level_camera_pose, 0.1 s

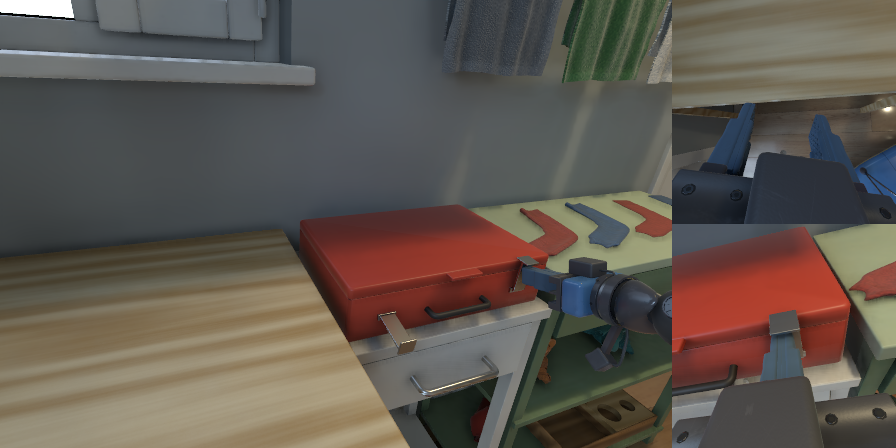R 345 321 547, -33 31 89, 94 1 34, 0. L -125 223 -70, -33 81 49, 95 29 15, 55. Base. Camera 1103, 2 41 91, 100 -5 0
R586580387467531589594501534000 L469556233467581549595529515055 B500500500

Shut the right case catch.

R586580387467531589594500534000
